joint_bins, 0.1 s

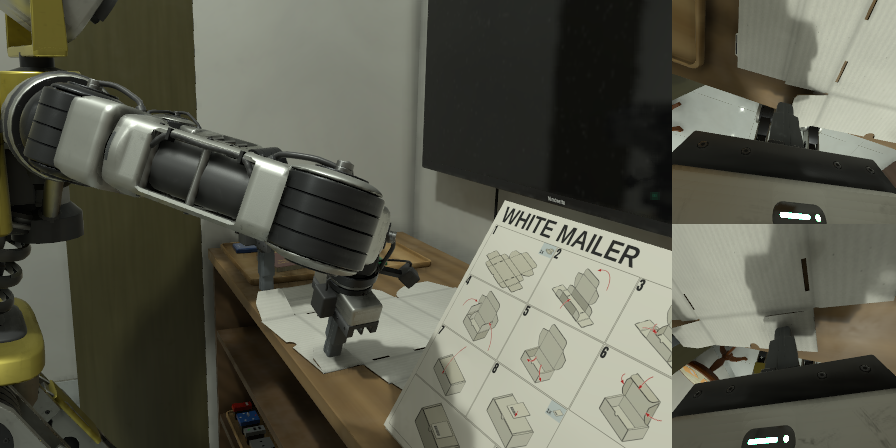R joints 70 60 -92 113 87 -59 51, 382 -172 20, 1 38 -93, -1 -93 -38, 0. L joints 76 29 -92 107 76 -87 78, 388 76 44, 0 2 -100, -1 -100 -2, 0. Torso joints 351. Base. Camera -71 -965 414, 49 85 -22, 87 -50 1

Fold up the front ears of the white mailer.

128 128 128 128 128 128 128 0 126 122 131 126 128 131 131 0 128 128 128 128
